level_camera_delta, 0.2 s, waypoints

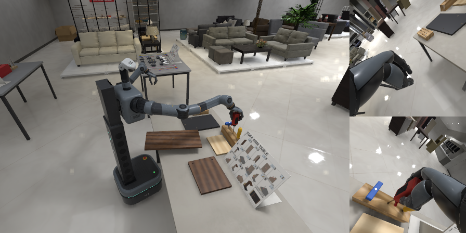R 488 843 1224, 5 100 -1, 99 -5 16, 35, tips 20 23 123, 26 74 124, 6 75 125, -14 68 121. L -251 799 1863, 0 100 -1, -99 0 -13, 11, tips 17 -33 124, 25 -60 125, 6 -61 125, -14 -60 121. Base. Camera 1799, -1 56 83, 100 1 0

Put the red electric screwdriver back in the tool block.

R500502499500500500485t505545479i497471490m500481493r500500500 L501500500500501500501t500501500i500499500m500500500r500500500 B500500500
